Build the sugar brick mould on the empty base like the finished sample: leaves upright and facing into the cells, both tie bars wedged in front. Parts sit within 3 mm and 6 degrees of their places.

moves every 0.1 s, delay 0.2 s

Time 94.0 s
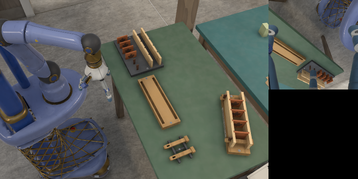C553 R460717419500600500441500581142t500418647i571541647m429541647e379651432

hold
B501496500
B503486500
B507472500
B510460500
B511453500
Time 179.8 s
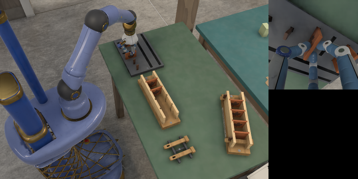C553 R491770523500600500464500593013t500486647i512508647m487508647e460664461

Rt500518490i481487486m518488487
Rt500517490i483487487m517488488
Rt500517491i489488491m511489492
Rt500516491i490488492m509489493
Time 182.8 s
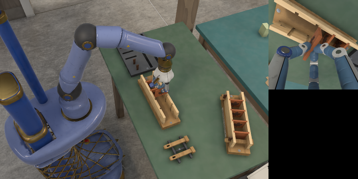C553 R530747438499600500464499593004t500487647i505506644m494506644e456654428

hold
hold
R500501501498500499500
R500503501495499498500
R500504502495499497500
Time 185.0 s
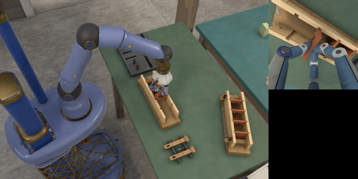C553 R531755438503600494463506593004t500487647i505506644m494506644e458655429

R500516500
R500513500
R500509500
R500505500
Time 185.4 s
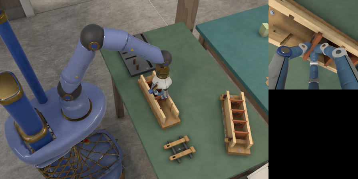C553 R531762438502600494463506593004t500487647i505506644m494506644e461656429

R500502500
Rt500512494i491493493m508493494
Rt500504498i497498498m503498498
Rt500499500i501500500m499500500
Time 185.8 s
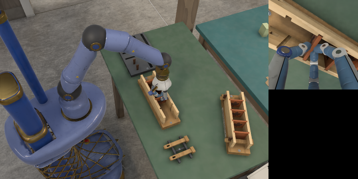C553 R531765438503600494463506593005t500486647i506506645m494506644e462657430

Rt500499500i501500500m499500500
Rt500498500i501501500m498501500
Rt500498500i502501500m498501500
Rt500497500i503501500m497502500
Rm497501500
Ri504501501m497501501
Rt500500499i504501501m497500501
Ri504501501m496500502
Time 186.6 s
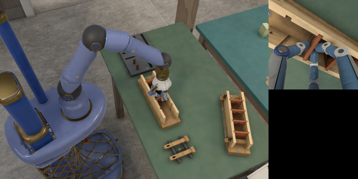C553 R531765438503600494463506593013t500482647i509508645m490508644e462657430

Ri504501501
hold
Rm497501501
hold
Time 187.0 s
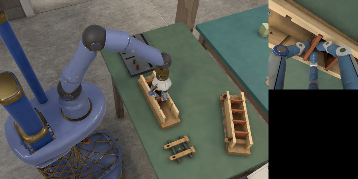C553 R531765438503600494463506593017t500482646i513509646m487508646e462657430

R500499500t500497500i503502500m495502501
R500491501t500494500i506503500m492504500
R498482504m492504500
R491479519m496502500
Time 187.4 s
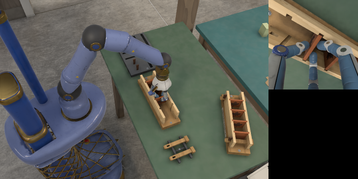C553 R531765438503600494463506593020t500482646i515509646m485509646e462657430

R483483536m499500500
R478491550m501500500
R475498555501500501500
R474502557m501500500
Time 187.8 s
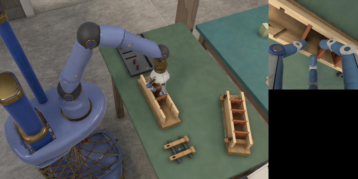C553 R527757446503600494463506593032t500476646i520512646m478512646e457654432

R474503558502500501500
R474503558
R474503557
R474502557502500501500
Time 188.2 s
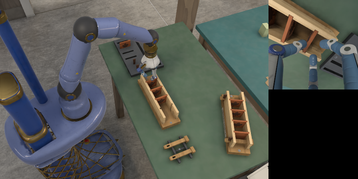C553 R516757470503600495463505593032t500476646i520512646m479512646e454654438

R474502558
R474503557502500501500
R473503557
R474502557
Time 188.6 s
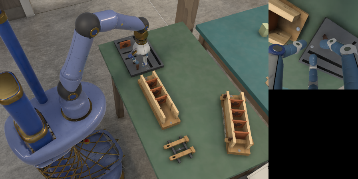C553 R505758495502600497463504593031t500476646i520512646m479512646e454656446

R474502558502500501500
R474503558
R474503556
R476503552502500500500
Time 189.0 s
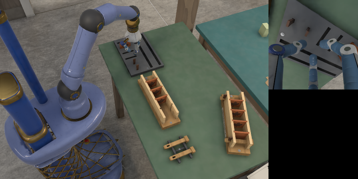C553 R494759519501600498463502593031t500476646i520512646m479512646e457660458

R479503546
R485506533
R491509520
R497507508
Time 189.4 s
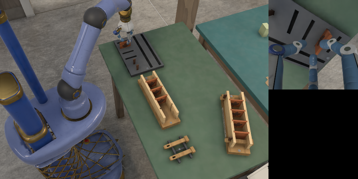C553 R484761541500600499464501593031t500476646i520512646m479512646e457668471

hold
hold
R500499500
hold
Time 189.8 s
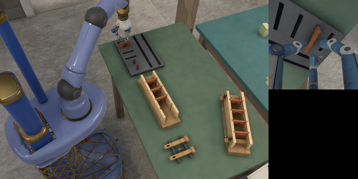C553 R482763547500600499464501593031t500476646i520512646m479512646e457671475

hold
hold
R500506499
R500513499
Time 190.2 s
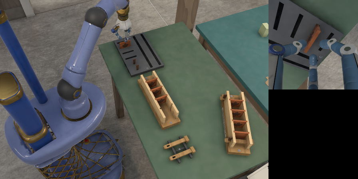C553 R482763547500600500464500593031t500476646i520512646m479512646e457671475

R500515500
R500513500
R500508500501500500500
R500503500
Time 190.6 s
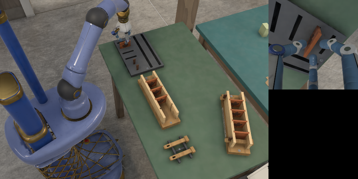C553 R482768547500600500464500593031t500476646i520512646m479512646e458672476

hold
Rt500502500i499499500m502499500
Rt500508500i494496500m507496500
Rt500511500i491495500m510494500
Rt500511500i490495500m510494500
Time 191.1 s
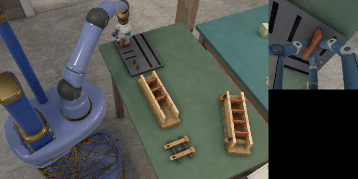C553 R482770547500600501464500593031t500477646i520512646m480512646e458672476

Rt500503499i496498499m504498498
Rt500510495i488493493m513492492
Rt500518488i479487484m521486483
Rt500523486i476484481m524484481
